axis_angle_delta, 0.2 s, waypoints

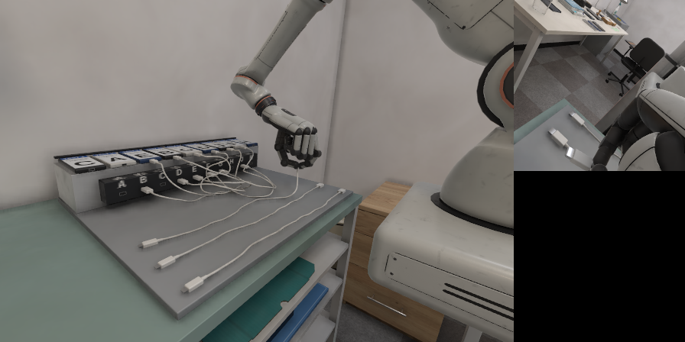R 472 -127 70, -16 -2 -99, -97 -21 16, 0, tips 24 56 154, 27 73 157, 9 64 89, -14 61 79, -31 60 72. Base. Camera 123 486 254, 62 -74 -27, -76 -65 5

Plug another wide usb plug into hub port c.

position: -1.0 3.6 1.1; rotation: 0.06 0.08 0.99 7.3; thumb: 0.3 1.8 -1.0; index: 0.4 -1.8 -1.2; middle: 0.0 0.0 0.0; ring: 0.0 0.0 -0.1; little: 0.0 0.0 0.1
base: 0.0 0.0 0.0
